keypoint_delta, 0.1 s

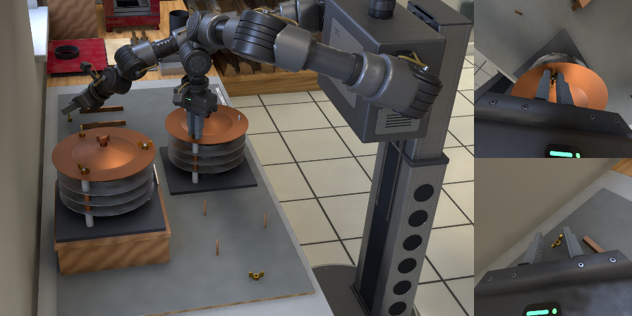R -493 959 1807, -77 58 26, 32 0 95, 38. L -80 845 1474, 0 100 0, -78 1 63, 13. Base. Camera 1019, 2 53 85, 100 -3 0

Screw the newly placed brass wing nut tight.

R499501500501500500501500500 L500503500509500492489500508 B500500500
